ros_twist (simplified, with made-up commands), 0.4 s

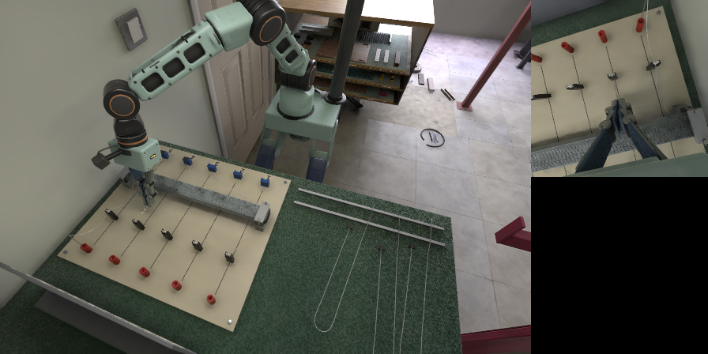R 617 -248 58, 25 0 -97, 0 -100 0, 0. Base. Camera 873 201 644, -58 -23 -78, -35 94 -2

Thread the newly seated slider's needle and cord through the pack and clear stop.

twist: {linear: {x: 0.029, y: 0.001, z: 0.001}, angular: {x: 0.00, y: 0.00, z: 0.00}}
gripper: {position: 0.000}
cmd_vel: {linear: {x: 0.000, y: 0.000}, angular: {z: 0.000}}
